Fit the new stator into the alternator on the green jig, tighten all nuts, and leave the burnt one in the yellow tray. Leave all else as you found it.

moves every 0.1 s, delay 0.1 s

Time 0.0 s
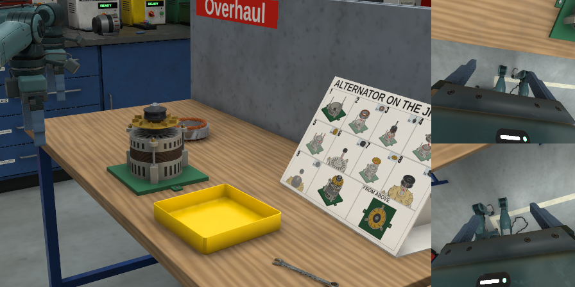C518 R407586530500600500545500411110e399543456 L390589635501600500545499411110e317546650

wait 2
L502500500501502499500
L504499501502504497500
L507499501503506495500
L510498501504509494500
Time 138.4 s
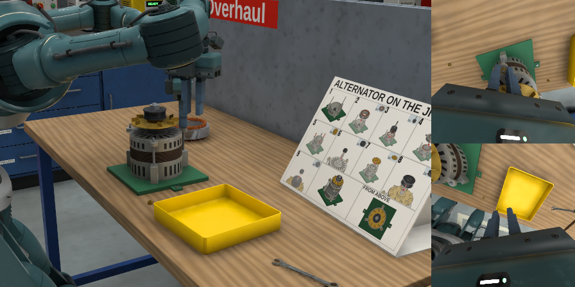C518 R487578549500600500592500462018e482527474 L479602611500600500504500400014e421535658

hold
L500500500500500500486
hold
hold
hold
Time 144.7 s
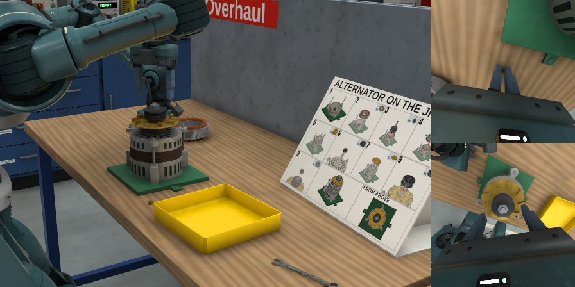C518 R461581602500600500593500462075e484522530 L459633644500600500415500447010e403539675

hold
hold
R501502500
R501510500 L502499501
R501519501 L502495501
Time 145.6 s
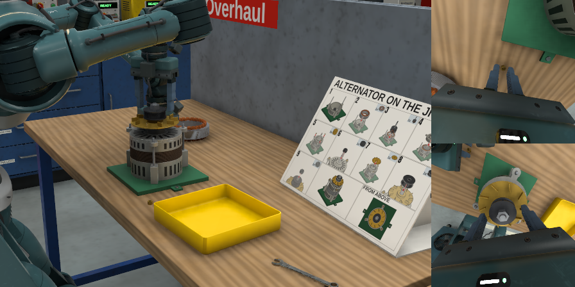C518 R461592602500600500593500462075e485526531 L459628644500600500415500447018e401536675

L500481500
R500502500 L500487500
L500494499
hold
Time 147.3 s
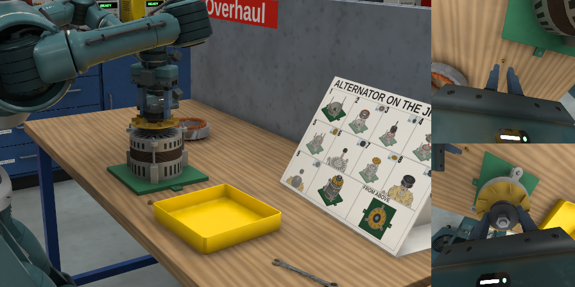C518 R461594602500600500593500462057e485527531 L459621644500600500415500447018e399533676

R500495500
R500490500
R500485500
R500480500
R500477500
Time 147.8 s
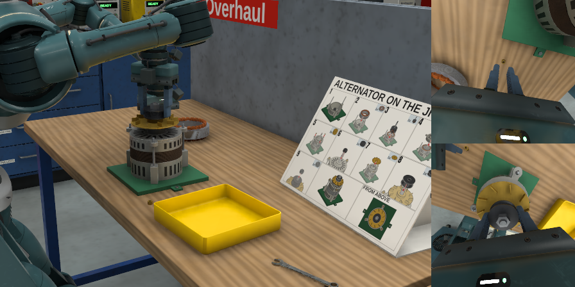C518 R461592602499600500593500462057e485526530 L459621644500600500415500447018e399533676

R500479500
R500474501
R500470501
R499464501
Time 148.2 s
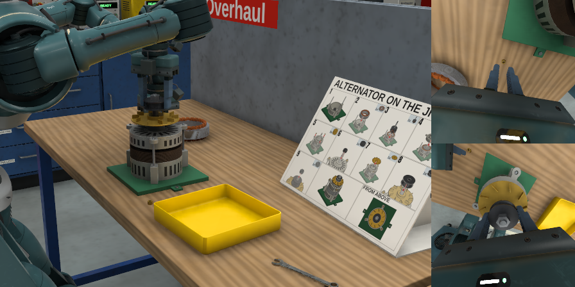C518 R461585602499600500592501462056e485523530 L459621644500600500415500447018e399533676

R499460500
R499454500
R498453500e494480497
R499457496e495482494
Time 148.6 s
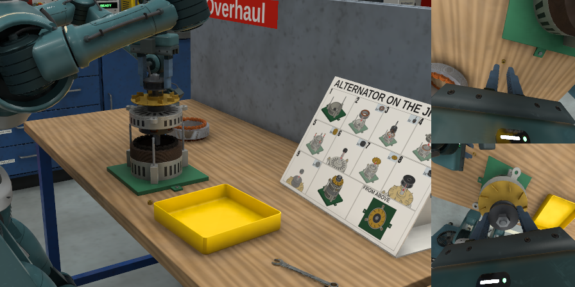C518 R461571602500600499592500462056e483517529 L459621644500600500415500447018e399533676

R502463490e497484489
R508471477e502489476
R512477465e505493465
R514484458e506497458
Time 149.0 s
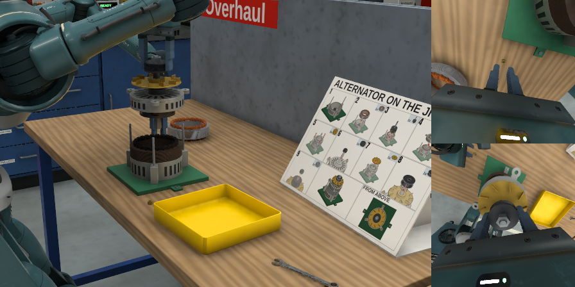C518 R465562593500600500592501462056e484514520 L459621644500600500415500447018e399533676

R514488457e505499456
R513491457e504503455
R514492457e501504455
R514493457e498505455
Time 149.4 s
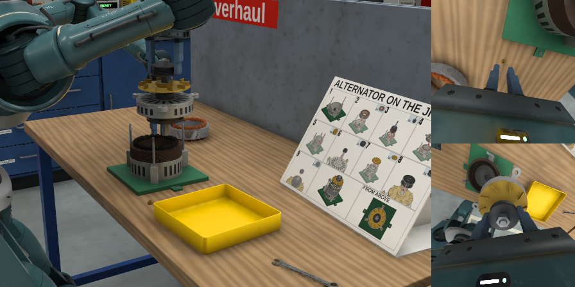C518 R471562574500600500592500462056e486516500 L459621644500600500415500447018e399533676

R514493458e496506456
R513493458e494508456
R514493458e491509457 L499499500
R513493459e489510459
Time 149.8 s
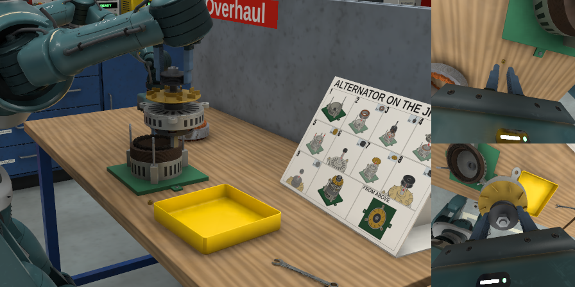C518 R478563556500600500592500462056e483521482 L459621644500600500415500447018e399533676

R512491462e487507463
R509490472e489504472
R506490482e493504483
R502490493e497501493
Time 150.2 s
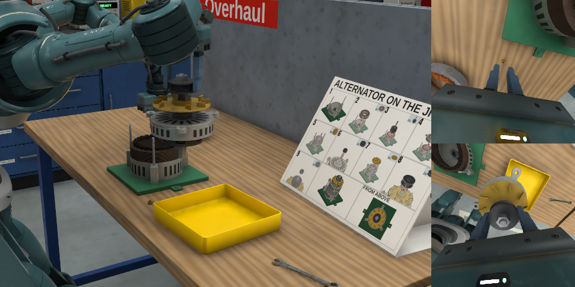C518 R482563543500600500592500462056e479525469 L459621644500600500415500447018e399533676

Re498498498
hold
hold
hold
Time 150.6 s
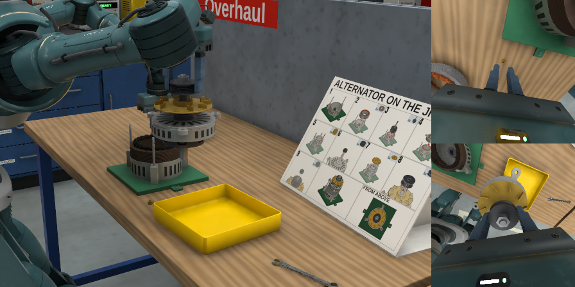C518 R483563542500600500592500462056e479525469 L459621644500600500415500447018e399533676

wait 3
R497489501
Re499496500
R497489501
hold
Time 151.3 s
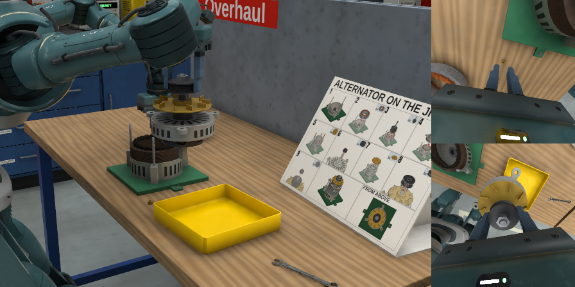C518 R482563543500600500592500462056e479525469 L459621644500600500415500447018e399533676

hold
L498491494500517500522
L496482487500535500500
L495477480499546500500
L494479476499550500500e503489496
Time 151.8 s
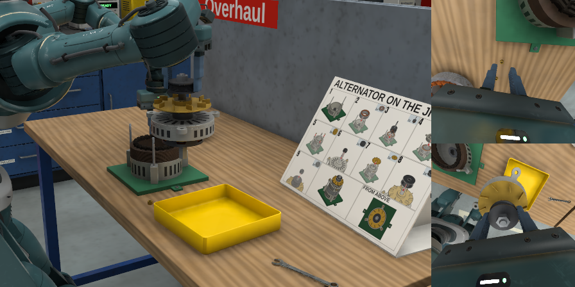C518 R482563543500600500592500462056e479525469 L459616641500600500402500478036e399530676

L494480474500551500500
L493481473500552500500
L494482472499552500500
L493483472499552500500
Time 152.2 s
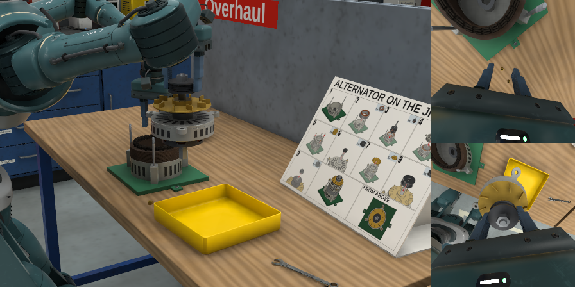C518 R482563543500600500592500462056e479525469 L456608629500600500414500551040e401527673

L493484471499551500500e509492492
Re499497499 L493484471500551500500e510491491
L493484471500552500500e511494491
L493485471499552500500e511496491
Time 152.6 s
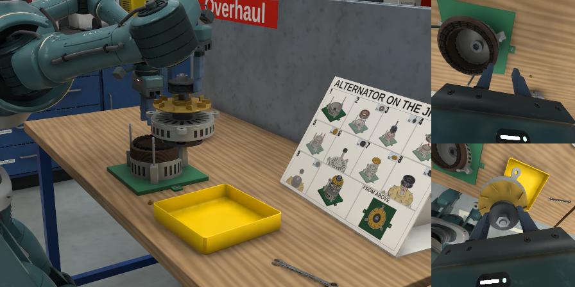C518 R482563543500600500592500462056e479525469 L454601617500600501473499596040e406524670

L493486470499552500500e513496489
L493487470499551500500e514496487
L493489469499551500500
L493491470499550500500
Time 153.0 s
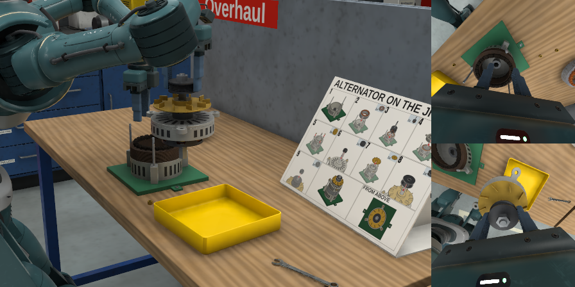C518 R482563543500600500592500462056e479525469 L451595604500600500547500588040e411522664

L494496474500545500500
L495501480500536500500
L496502489499521500500
hold
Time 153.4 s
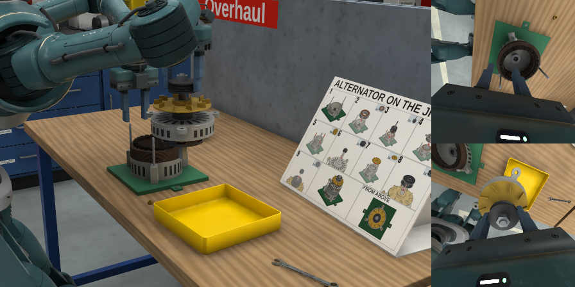C518 R482563543500600500592500462056e479525469 L449594594499600500588500547040e417524660

hold
hold
hold
hold
hold
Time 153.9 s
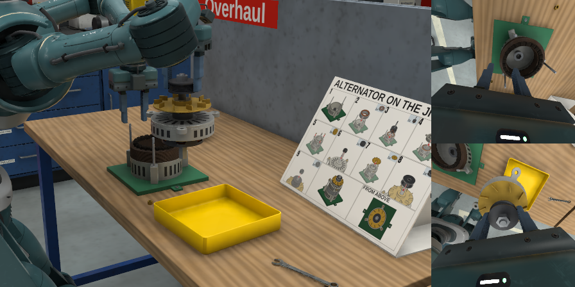C518 R482563543500600500592500462056e479525469 L449595594499600500589501545040e416524660

L498499500
L497499500
hold
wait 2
L498510501
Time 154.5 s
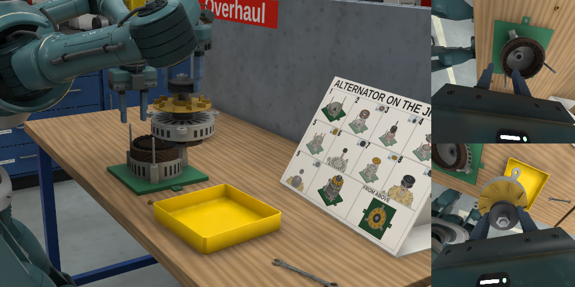C518 R482563543500600500592500462056e479525469 L449594594499600500589501545040e416524660

L498522501
L497529501
L498531501500500499500e506513497
L498532500
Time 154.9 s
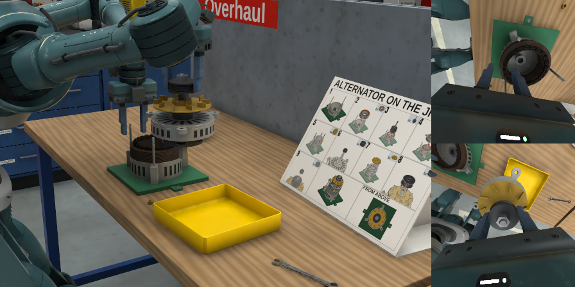C518 R482563543500600500592500462056e479525469 L448606594499600500589501545040e418529660

L499531500
L499525500
L499518501
L499509501
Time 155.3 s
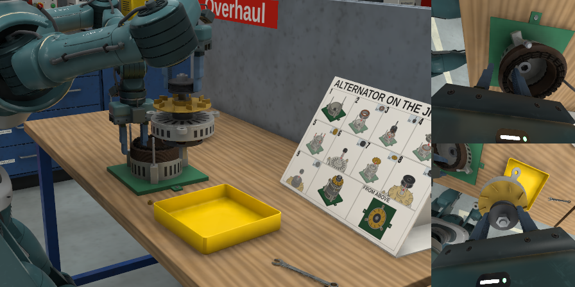C518 R482563543500600500592500462056e479525469 L448617594500600500589500545040e420535659

hold
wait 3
L498499500500500500460
hold
hold
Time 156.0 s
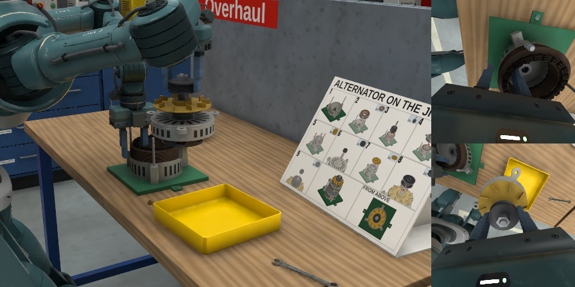C518 R482563543500600500592500462056e479525469 L448618594500600500589500545034e420536659

hold
L498500499
hold
L497499500
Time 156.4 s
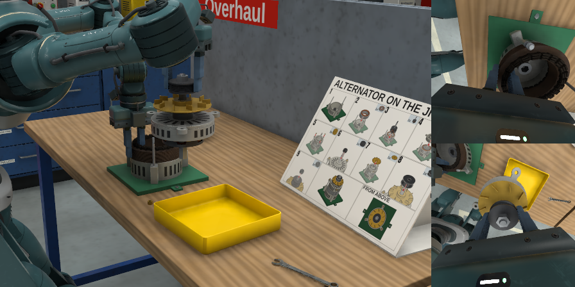C518 R482563543500600500592500462056e479525469 L449618594500600500590500544020e420536659

L497494500
L497488500
L498475500
L498463500
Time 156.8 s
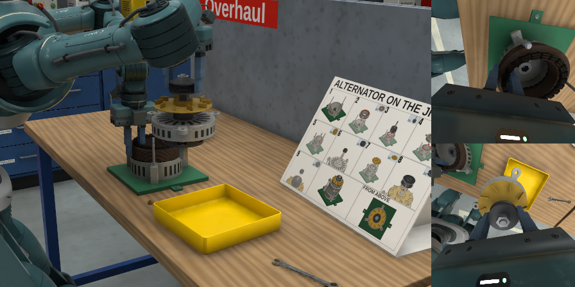C518 R483563543499600500592500462056e479525469 L448614594498600498590503544020e420534660

L499456500
L501451500
L501454502e490474502
L501463504e491480502
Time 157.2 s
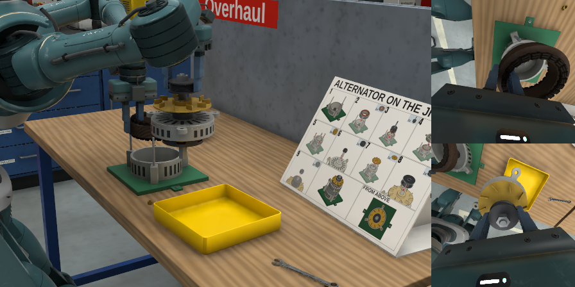C518 R482563543499600500592500462056e479525469 L448597595498600499589503545020e416525661

L500477515e487489508
L501488527e481495515
L498497540e473500522
L495503547e466504527
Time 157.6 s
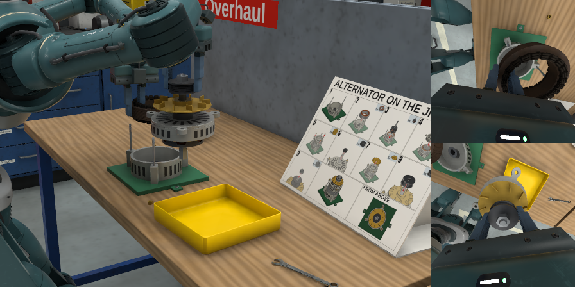C518 R482563543499600500592500462056e479525469 L448592605498600499590503544020e408524668

L489509549e463507526
L484513546e461511525
L477515541e459513523
L471517537e456511520
